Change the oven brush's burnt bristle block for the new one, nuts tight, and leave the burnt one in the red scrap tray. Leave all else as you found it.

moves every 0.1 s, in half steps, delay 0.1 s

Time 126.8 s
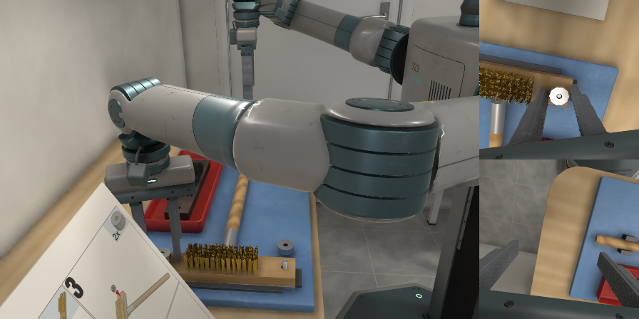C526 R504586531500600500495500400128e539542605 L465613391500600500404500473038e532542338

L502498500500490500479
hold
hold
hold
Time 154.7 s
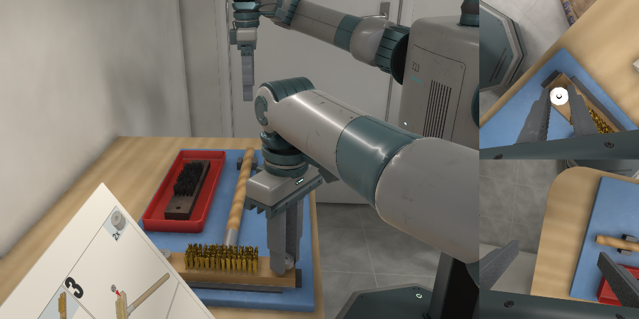C526 R504586531500600500495500400128e539542605 L516613385500600500433500426027e558547311

hold
L502498498500498500511
hold
hold
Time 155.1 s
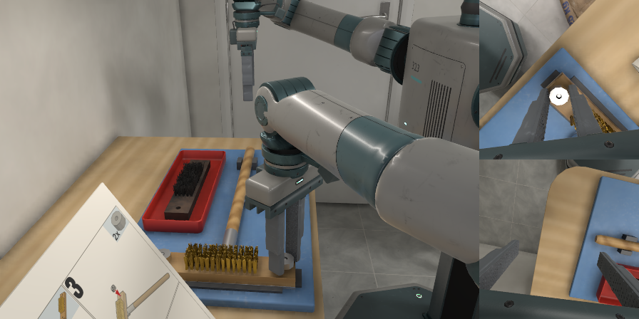C526 R504586531500600500495500400128e539542605 L516613385500600500432500426038e558547311

hold
L502498502500492500500
L502498502500454500500
L502498500500408500500e500494500
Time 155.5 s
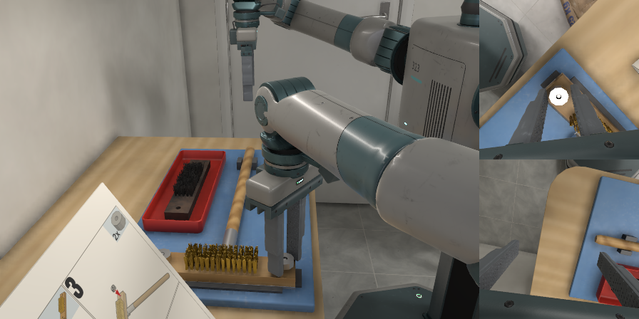C526 R504586531500600500495500400128e538542605 L516613385500600500434500425038e558547311

L502500500500372500500
L502500500500352500500
L504500500500346500500e500488502
L502498500500342500500
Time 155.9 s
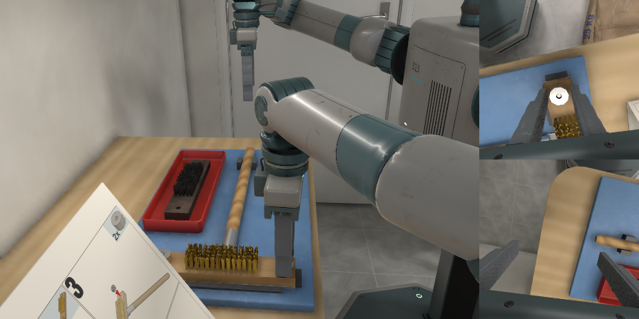C526 R504586531500600500495500400128e538542605 L516613385500600500492500400038e558546312

L502498498500342500500
L502498500500342500500e500486502
L502498500500342500500
L502498500500342500500
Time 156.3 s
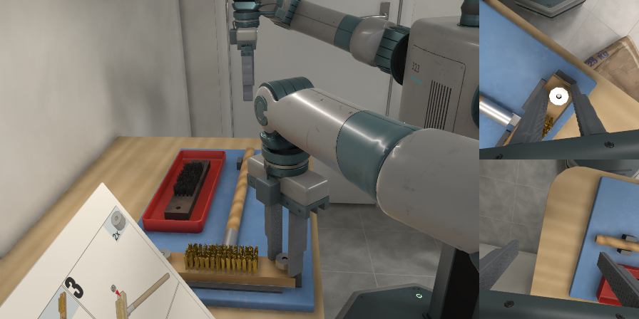C526 R504586531500600500495500400128e538542605 L516613385500600500568500427038e558544312

L502498500500342500500
L502498498500342502500e502490500
L502498498500342502500
L502498498500342502500
